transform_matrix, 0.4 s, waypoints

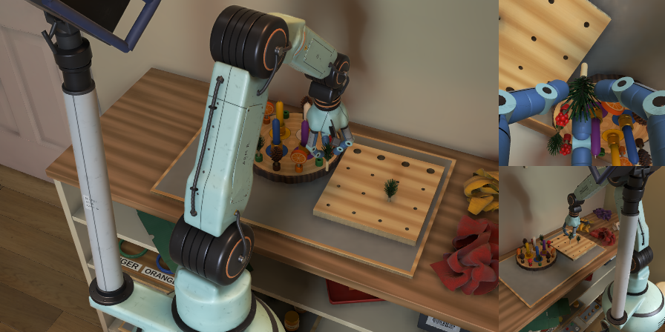R 443 -45 203, 13 0 -99, -7 100 -1, 26, tips 0 -21 146, 18 10 146, -18 10 146. Base. Camera -690 -456 1258, 64 35 -68, 45 -89 -4
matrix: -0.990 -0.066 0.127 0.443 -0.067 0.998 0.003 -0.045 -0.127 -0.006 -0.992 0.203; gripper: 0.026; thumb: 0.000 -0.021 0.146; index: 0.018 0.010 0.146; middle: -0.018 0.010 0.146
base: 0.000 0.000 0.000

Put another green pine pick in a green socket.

matrix: -0.982 -0.146 0.121 0.506 -0.145 0.989 0.016 0.011 -0.123 -0.002 -0.992 0.241; gripper: 0.011; thumb: 0.000 -0.013 0.142; index: 0.007 0.004 0.141; middle: -0.007 0.004 0.140
